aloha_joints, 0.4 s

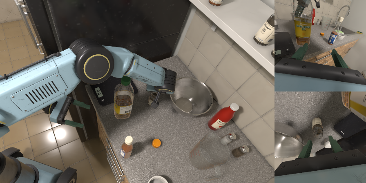R joints 108 34 147 56 60 49 -91, 503 -625 128, 42 9 -90, -20 98 1, 56. L joints 49 -15 -100 69 -33 -9 -93, 284 -364 93, 12 -97 -21, -99 -12 0, 80. Torso joints 429. Camera -10 -595 817, 57 6 -82, 28 -95 12
[0.851, -0.265, -1.754, 1.203, -0.582, -0.151, -1.621, 0.73, 1.883, 0.597, 2.566, 0.977, 1.053, 0.863, -1.591, 0.51, 0.429]

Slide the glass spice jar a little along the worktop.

[0.858, -0.264, -1.758, 1.209, -0.577, -0.157, -1.619, 0.73, 1.717, 0.578, 2.512, 0.859, 1.225, 0.927, -1.613, 0.51, 0.427]
